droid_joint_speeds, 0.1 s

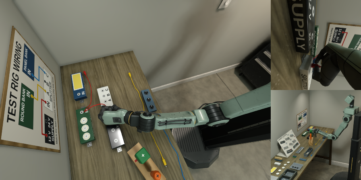R joints -4 23 77 -44 -41 -18, 813 -86 50, 37 -77 -51, 92 37 12, 2, tips 18 40 128, 25 70 133, 8 54 76, -14 52 68. Torso joints 672. Base. Camera 704 187 738, -8 -49 -87, -100 7 5

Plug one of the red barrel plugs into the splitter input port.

[-0.08, -0.10, 0.61, 0.52, -0.39, -0.42, 0.93, 0.001, -0.032, 0.000, -0.011, 0.041, -0.011, 0.000, -0.010, 0.019, 0.000, -0.010, 0.019, 0.000, 0.000, 0.000, 0.00]
